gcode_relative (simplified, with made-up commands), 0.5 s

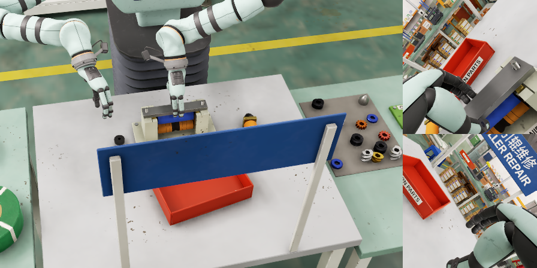R 486 -235 181, 31 0 -95, 90 32 29, 55, tips 13 6 105, 18 73 106, 4 73 105. L 442 -32 104, 1 0 -100, -100 -2 -1, 36, tips 13 -15 105, 18 -63 105, 4 -63 105. Base. Camera 1574 -274 1263, -65 19 -74, 22 97 5

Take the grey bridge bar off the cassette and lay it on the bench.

T1 G91 G1 X0.0 Y0.0 Z0.0 A0.0 B0.0 C0.0 S54.9
T2 G91 G1 X0.0 Y0.0 Z0.0 A0.0 B0.0 C0.0 S12.6
T2 M100 (thumb) 0.1 -6.0 -0.8
T2 M100 (index) 0.0 4.6 -0.8
T2 M100 (middle) 0.0 3.8 -0.8
